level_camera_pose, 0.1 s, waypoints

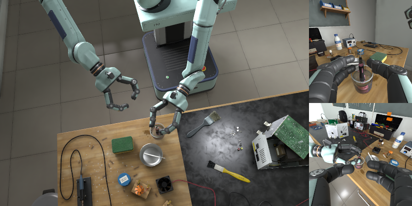R -170 995 436, 64 53 -56, -66 0 -75, 30, tips 0 -27 158, 15 26 160, -15 25 160. L -63 1090 360, -58 19 -79, -80 2 59, 31, tips 0 28 176, 15 -25 178, -15 -25 178. Camera 1180, -7 91 40, 100 7 0
R457749359564553444434500425030t500500500i500500500m500500500 L484772340442519421420502559031t500500500i500500500m500500500

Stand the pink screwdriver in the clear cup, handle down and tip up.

R457749359563554444434501425030i500500501 L491765349442519421420502559030t500499500
